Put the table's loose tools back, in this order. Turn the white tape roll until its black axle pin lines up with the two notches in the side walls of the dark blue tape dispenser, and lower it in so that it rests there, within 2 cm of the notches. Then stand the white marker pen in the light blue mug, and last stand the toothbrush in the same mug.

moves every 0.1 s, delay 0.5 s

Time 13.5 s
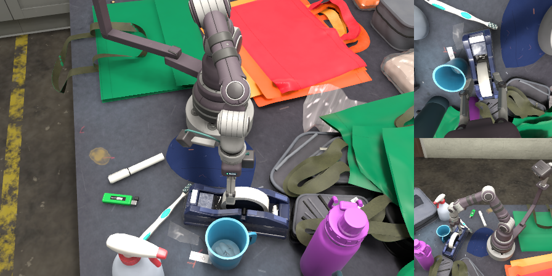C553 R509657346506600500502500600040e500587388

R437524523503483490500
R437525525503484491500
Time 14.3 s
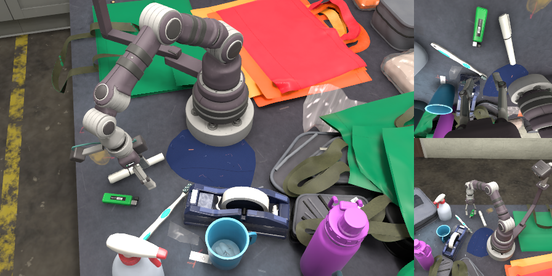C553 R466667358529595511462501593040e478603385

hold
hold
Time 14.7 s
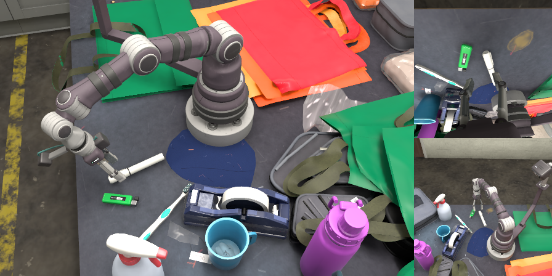C553 R450673366533593517452501588040e470619387

R501508499500499500500
R502517499
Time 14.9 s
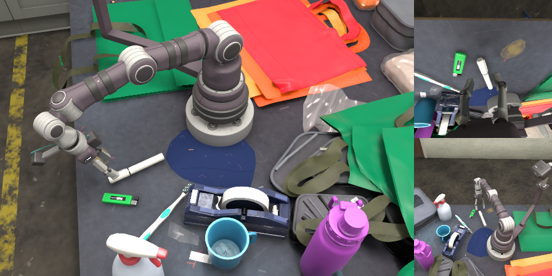C553 R448674367533593518451500587040e469622387

R504524499
R504527500
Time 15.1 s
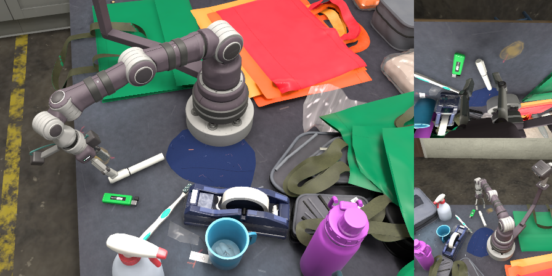C553 R448674367533593518451500587040e469622387

R504524501
R503519502
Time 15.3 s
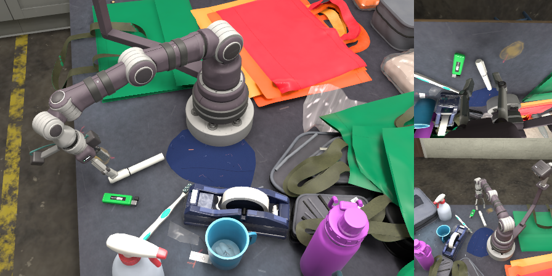C553 R448674367533593518451500587040e469622387

R502511501
hold
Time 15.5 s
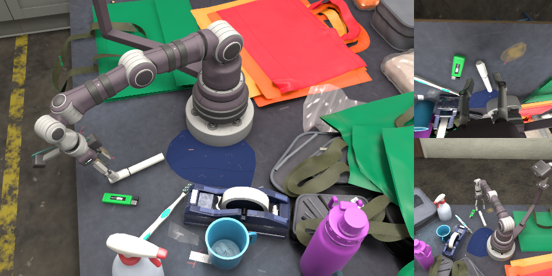C553 R448677367533593518451500587040e469623387

R500502500
R500501500500500500460
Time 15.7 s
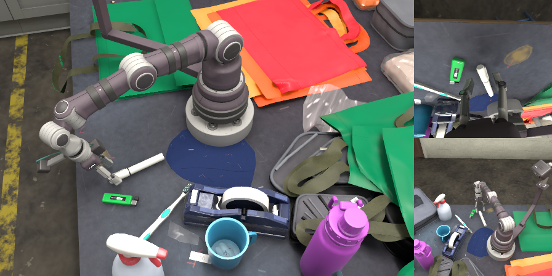C553 R449681367533593518450500587040e469625386

hold
hold
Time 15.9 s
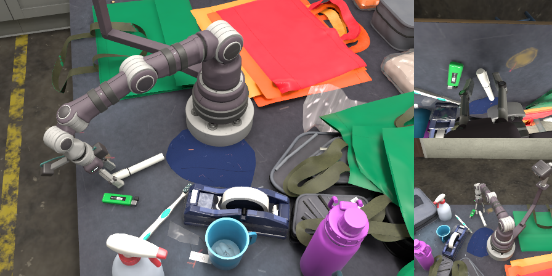C553 R450684367533593518451500587040e469626386

hold
hold
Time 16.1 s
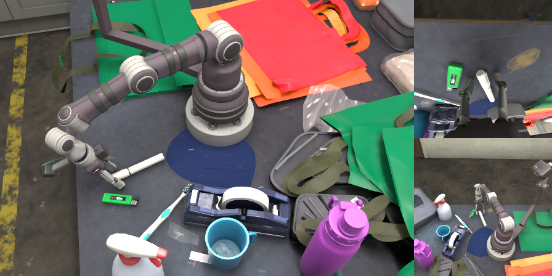C553 R450685367533593518451500587040e469626386

hold
hold
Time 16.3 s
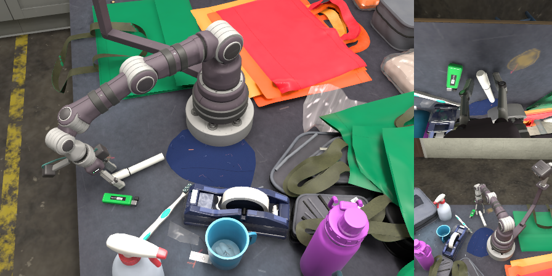C553 R450685367533593518451500587036e469626386

hold
hold
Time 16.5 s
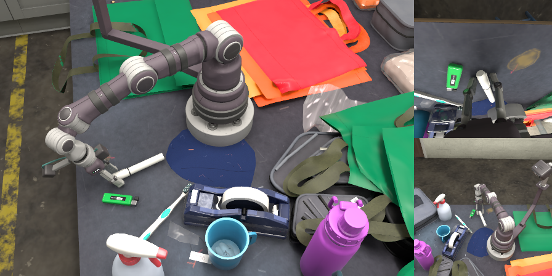C553 R450685367533593518451500587020e469626386

hold
R504489498498499504500
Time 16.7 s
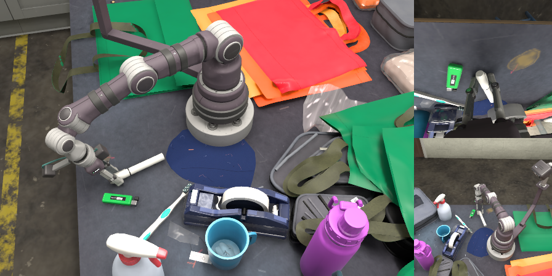C553 R450685367533593518451500587019e469626386

R509476495496498508500
R517461490493497513500e528434487
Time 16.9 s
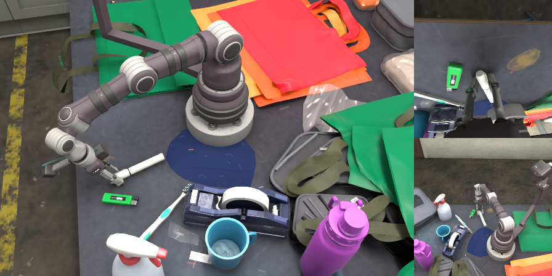C553 R450685367533593518451500587019e469626386

R524452487490497516500
R531448483488496518500
R534448481486495518500
R535451478486493519500
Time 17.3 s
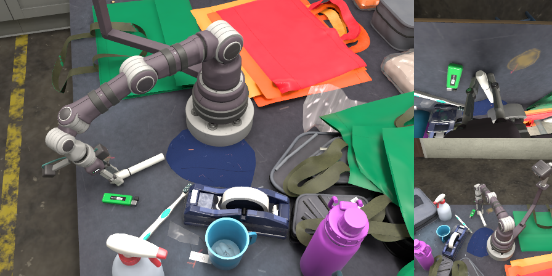C553 R450685367532593518450500587019e470625386

R535455477485492519500
R535460475486491519500
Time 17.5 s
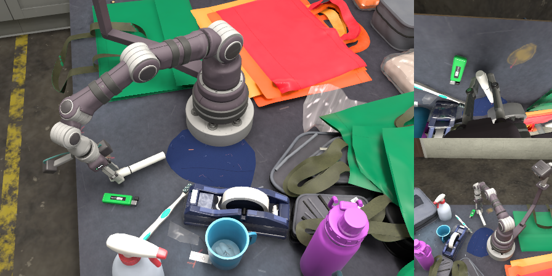C553 R452680366525596516448499586019e473615384

R535463475485490518500
R536466473485489517500
